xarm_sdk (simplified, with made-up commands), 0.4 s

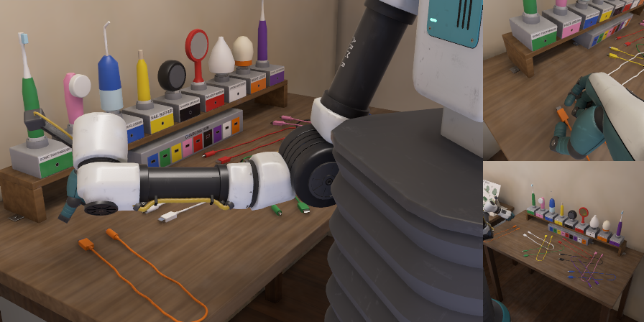R 469 -412 88, 44 -18 -88, -40 -92 0, 16, tips 17 25 106, 17 69 108, 6 44 75, -10 40 66, -22 39 60. Base. Camera 423 510 533, -24 -90 -38, -97 26 -1
arm.set_servo_cartesian([469.5, -412.5, 88.4, -179.7, -28.2, -23.4])
arm.set_gripper_position(141)
arm.move_thumb(16.9, 25.2, 106.1)
arm.move_index(17.0, 68.9, 107.8)
arm.move_middle(6.2, 43.5, 74.5)
arm.move_ring(-9.8, 40.2, 66.4)
arm.move_little(-21.7, 39.0, 59.9)
base.move(0.0, 0.0, 0.0)

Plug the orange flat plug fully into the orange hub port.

arm.set_servo_cartesian([443.6, -418.9, 59.9, -180.1, -27.0, -48.3])
arm.set_gripper_position(142)
arm.move_thumb(17.0, 25.8, 106.2)
arm.move_index(17.4, 68.6, 107.1)
arm.move_middle(6.2, 44.0, 74.2)
arm.move_ring(-9.8, 40.8, 66.1)
arm.move_little(-21.4, 38.4, 59.5)
base.move(0.1, 0.1, 0.0)
